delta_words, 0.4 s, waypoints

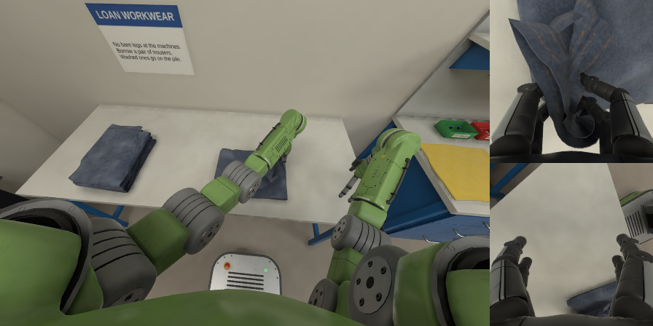R 444 612 314, 0 100 0, -58 0 -82, 126, tips 19 -74 146, 18 74 146, -18 75 146, -18 -74 146. L 140 661 467, -14 99 1, -99 -14 9, 6, tips 19 14 145, 18 -8 143, -18 -10 144, -18 11 144. Base. Camera 730, 0 82 57, 100 0 0

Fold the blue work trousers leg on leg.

R right 0 tipaway 0t500501500i500500500m500500500r500500500 L left 2 away 1 tipaway 0 close 6t500478489i500527484m500530483r500469483 B500500500
